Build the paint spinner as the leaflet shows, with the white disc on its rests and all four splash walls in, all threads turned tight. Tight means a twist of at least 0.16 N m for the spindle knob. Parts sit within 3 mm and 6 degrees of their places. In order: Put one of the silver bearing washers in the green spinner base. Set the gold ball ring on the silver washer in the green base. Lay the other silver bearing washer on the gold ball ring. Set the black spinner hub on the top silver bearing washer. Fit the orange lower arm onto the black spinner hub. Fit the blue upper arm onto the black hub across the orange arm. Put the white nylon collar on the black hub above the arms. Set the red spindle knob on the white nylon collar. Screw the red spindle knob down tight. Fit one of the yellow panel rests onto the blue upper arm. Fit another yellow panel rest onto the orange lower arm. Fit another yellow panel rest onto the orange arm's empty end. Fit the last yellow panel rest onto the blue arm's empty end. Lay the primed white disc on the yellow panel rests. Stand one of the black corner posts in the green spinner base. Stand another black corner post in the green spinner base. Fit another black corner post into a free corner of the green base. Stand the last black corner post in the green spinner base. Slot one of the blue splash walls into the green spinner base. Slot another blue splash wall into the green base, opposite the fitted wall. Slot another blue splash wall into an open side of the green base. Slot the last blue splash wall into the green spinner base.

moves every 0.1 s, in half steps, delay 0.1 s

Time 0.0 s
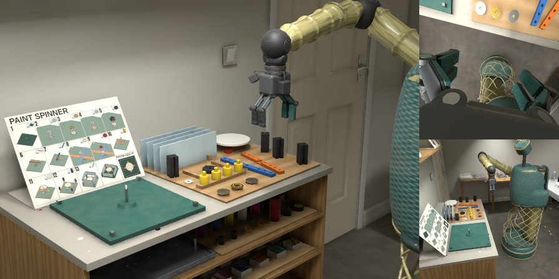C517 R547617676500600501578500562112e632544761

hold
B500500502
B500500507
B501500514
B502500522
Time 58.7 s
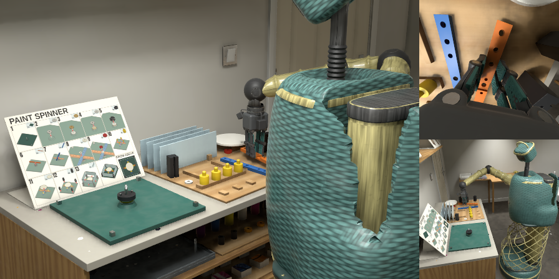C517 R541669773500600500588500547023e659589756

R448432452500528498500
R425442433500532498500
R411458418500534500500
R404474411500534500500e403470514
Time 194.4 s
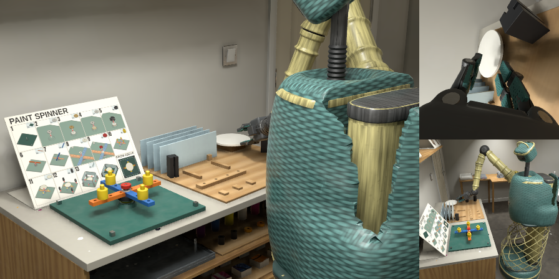C517 R534662790456544578521590462040e602523732

R483528528
R483516526
R483516526e479520511
R487514524e483514508
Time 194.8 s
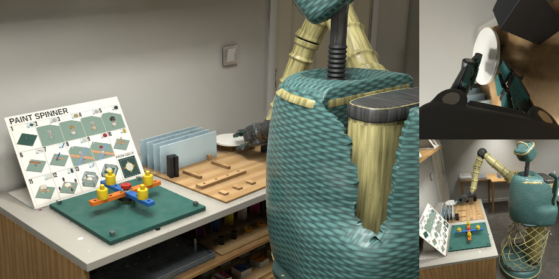C517 R531668797456544578521590462040e598531737

R492510513e491510505
R497500504e498504502
hold
hold
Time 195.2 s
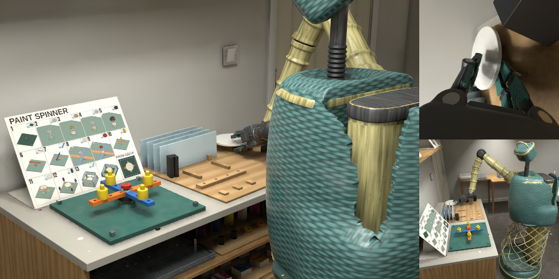C517 R529669799456544578521590462040e596533738

R500500500500500500469
hold
hold
hold
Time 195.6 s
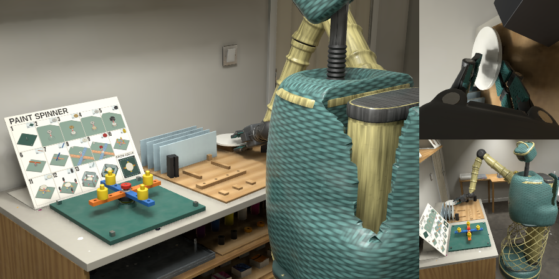C517 R529669800456544578521590462040e596533738

hold
hold
hold
hold
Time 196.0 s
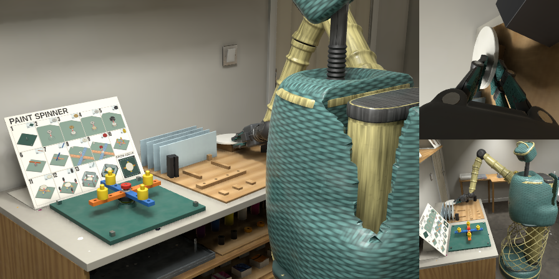C517 R529669800456543579521590462018e596533738

hold
hold
R500488500
R500470500
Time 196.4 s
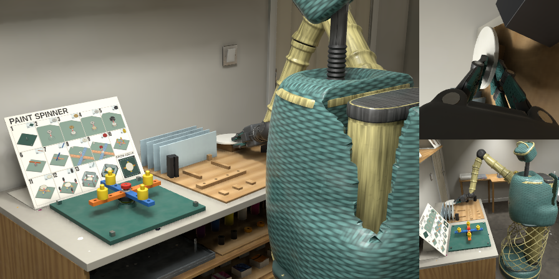C517 R529669800456542579521591463017e596533738

R498458502
R498456502498500498493
R496460502498500498494
R496468502498500500495
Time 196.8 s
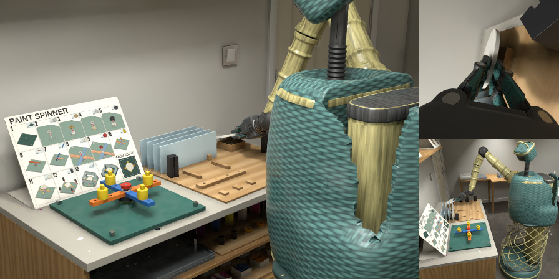C517 R529660800456543579521590463010e599527734

R498482502498502500495
R500494502500502500495
R498498500
hold
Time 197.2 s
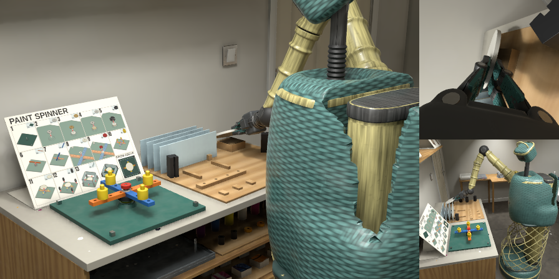C517 R529657801457544579521590462008e600524731

hold
hold
hold
R500498498
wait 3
R500486500
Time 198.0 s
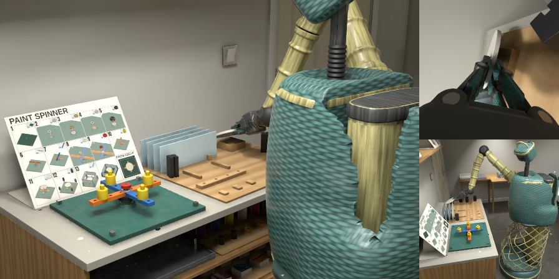C517 R529657800457544579521590462008e599524731

R500472500500498500500
R498458496500496500500
R495450493502492502500e529470476
R488432481503486506500e547464470
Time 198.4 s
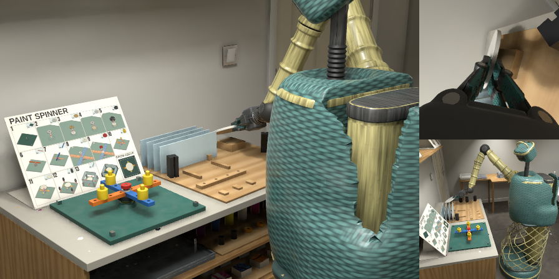C517 R529652800455544578522590462008e602520729

R479420462503482508500e558458465
R464426434503480508500e548462464
R449444410503478508500
R439470395505478507500
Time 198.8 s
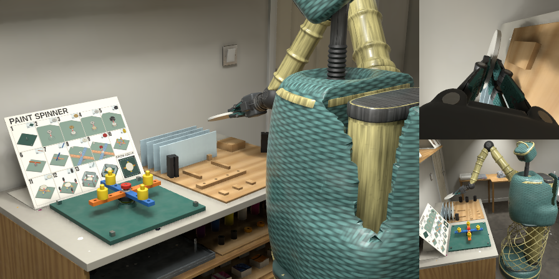C517 R524637792444540573522591466008e612512721

R436492389505476507500
R438506389505476509500e482512514
R438512389505476509500e470518520
R438514387505476509500e460522521
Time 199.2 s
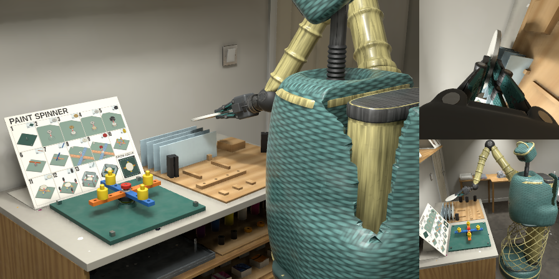C517 R511634769431535564522594473008e611511720

R436514387505476509500e452524520
R436514385503476510500e442528519
R436514385503476510500e436530518
R436514387505476511500e427532515
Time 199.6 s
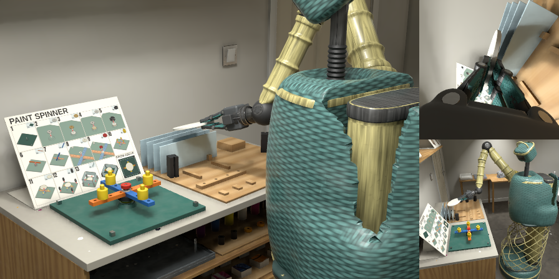C517 R497637745419528552520596480008e600515723

R438516387505478511500
R438514387505478511500
R438514387505476509500e413536501
R436514385505476511500e406536493
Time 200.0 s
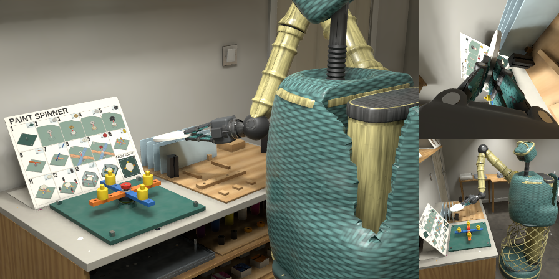C517 R484639721410520539516598486008e583521725

R436514387505478511500e404540490
R438514387507478511500e406542485
R440514386507476511500e405542479
R440516388505478511500e406544475
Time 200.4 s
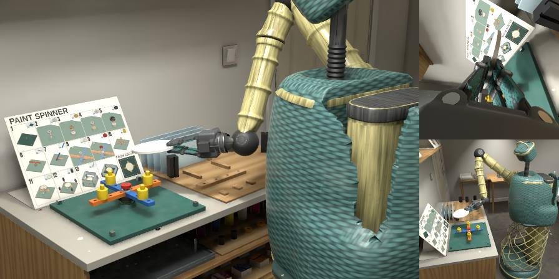C517 R470642696404512525510599493008e563529722

R440518392505480511500e408548471
R448524408505482509500e418548474
R458524424505484509500e433544478
R474524451503488508500e452536488
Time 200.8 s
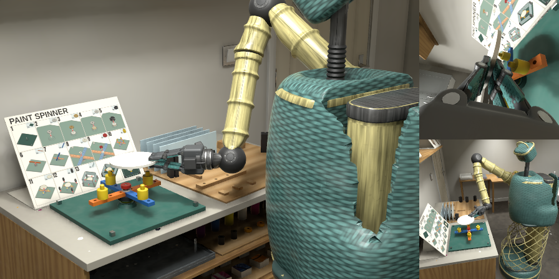C517 R458647674401504511503600498008e544538716

R487522473502492504500
R497514488
hold
R500500500
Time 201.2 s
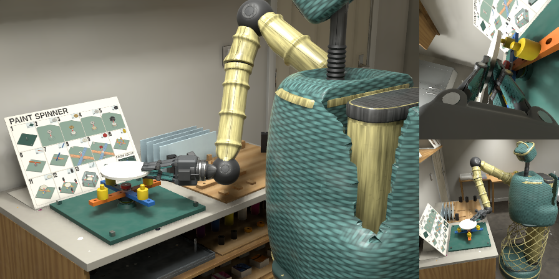C517 R454651667400500504500600500008e536544714

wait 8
R500500500
hold
hold
R500500500
hold
R500502500
R498508496500500502500
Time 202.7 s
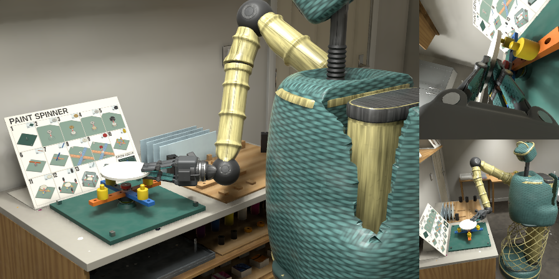C517 R454651667400500504500600500008e536545714

R497518494502500502500
R498522496
R500520498
R502518500
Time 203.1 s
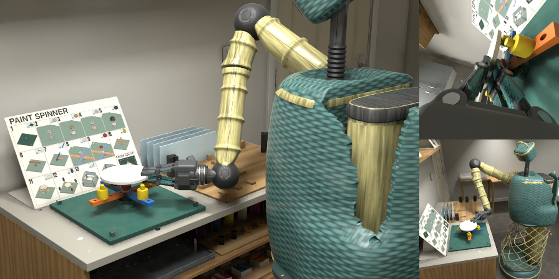C517 R453655666400500504500600501008e534548714

R500518500
R500514500
R500510500
hold
